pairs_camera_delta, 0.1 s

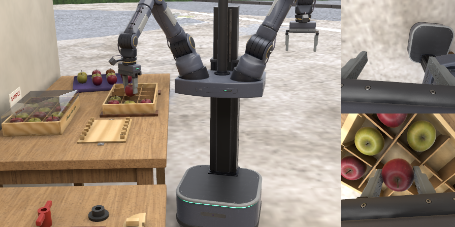R -183 -109 1940, 2 95 31, -70 -21 68, 53. L 591 -296 1923, 3 95 31, -96 -6 26, 110. Base. Camera 578, -3 -95 -31

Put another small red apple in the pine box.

R: position x=+1 y=+16 z=+4 rotation rx=-0.2 ry=+0.0 rz=+0.0 grip=-6 | L: position x=+0 y=+0 z=+0 | base forward=+0 left=+0 turn_left=+0.0
